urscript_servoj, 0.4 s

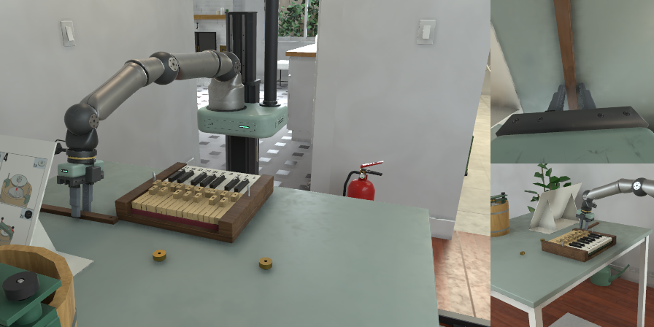R joints 9 79 19 31 -19 59 -92, 816 -52 17, 21 1 -98, -98 -5 -21, 28. Torso joints 492. Base. Camera 1495 648 464, -87 -34 -34, -36 93 0
servoj([0.1565, 1.3868, 0.3263, 0.5383, -0.3369, 1.0358, -1.6017])
rq_move(190)
set_torso([0.492])
set_base([0.000, 0.000, 0.0000])

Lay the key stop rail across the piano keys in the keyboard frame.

servoj([0.1554, 1.3945, 0.3266, 0.5281, -0.3363, 1.0387, -1.6037])
rq_move(234)
